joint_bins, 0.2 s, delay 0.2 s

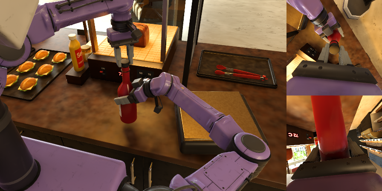R joints 77 41 100 94 107 50 119, 556 11 167, 12 87 -49, -99 13 0, 78. L joints 142 -14 28 51 27 -109 105, 553 -6 328, 0 0 -100, -64 77 0, 33. Torso joints 774. Camera -86 -266 728, 74 22 -63, 28 -96 -1

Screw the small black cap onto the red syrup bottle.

128 128 128 128 128 128 128 183 129 128 128 132 126 132 126 67 128
